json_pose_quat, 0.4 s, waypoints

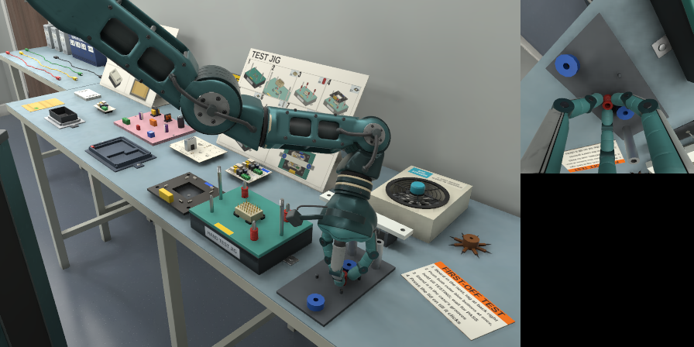R 546 1 31, 0 -1 -100, 40 92 -1, 17, tips 0 -17 153, 14 8 153, -15 9 153. Base. Camera 427 -644 567, -4 88 -46, 100 4 -1
{"arm": {"position": [0.546, 0.001, 0.031], "rotation": [0.001, -0.205, -0.979, 0.004], "gripper": 0.017, "thumb": [0.000, -0.017, 0.153], "index": [0.014, 0.008, 0.153], "middle": [-0.015, 0.009, 0.153]}, "base": [0.000, 0.000, 0.000]}

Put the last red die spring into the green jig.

{"arm": {"position": [0.548, 0.001, 0.038], "rotation": [0.000, -0.203, -0.979, 0.000], "gripper": 0.000, "thumb": [0.000, -0.004, 0.147], "index": [-0.001, -0.001, 0.144], "middle": [0.000, 0.000, 0.145]}, "base": [0.000, 0.000, 0.001]}
